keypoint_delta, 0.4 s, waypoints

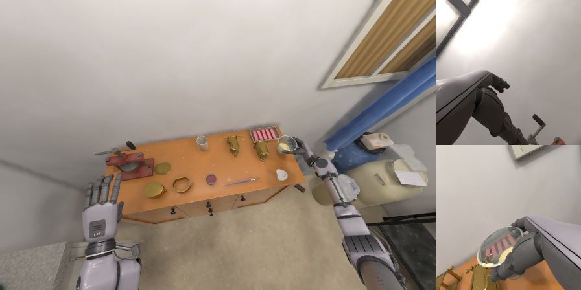R 401 715 434, -77 47 44, 49 0 87, 88, tips 20 5 127, 27 111 121, 5 104 126, -15 95 122, -38 93 107. L -329 487 123, -30 48 82, -11 84 -54, 96, tips 15 12 123, 26 -105 124, 5 -106 125, -16 -106 122, -40 -102 103. Base. Head -10 58. Camera 852, 0 85 53, 100 0 0

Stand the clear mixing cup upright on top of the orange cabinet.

R500561502509502514496501488t500516501i499495502m500494500r501495501l500500500 L500500500500500500500500500 E500500
